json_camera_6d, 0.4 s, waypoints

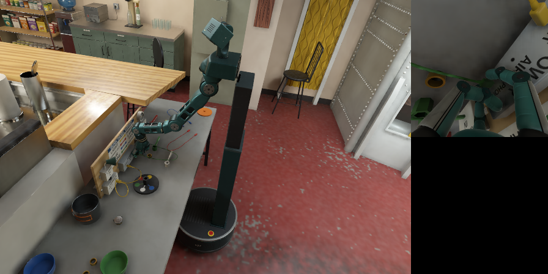R -482 131 1794, -42 67 61, -88 -45 -12, 32, tips 0 28 103, 19 11 146, -19 11 146. Base. Camera 1269, 8 -79 -61
{"arm": {"position": [-0.482, 0.131, 1.794], "rotation": [-0.198, 0.588, -0.784, -0.885, -0.452, -0.115], "gripper": 0.032, "thumb": [0.000, 0.028, 0.103], "index": [0.019, 0.011, 0.146], "middle": [-0.019, 0.011, 0.146]}, "base": [0.000, 0.000, 0.000]}

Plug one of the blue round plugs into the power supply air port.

{"arm": {"position": [-0.475, 0.128, 1.790], "rotation": [-0.198, 0.588, -0.784, -0.885, -0.452, -0.115], "gripper": 0.040, "thumb": [0.000, 0.030, 0.106], "index": [0.024, 0.013, 0.153], "middle": [-0.024, 0.014, 0.153]}, "base": [0.000, 0.000, 0.000]}
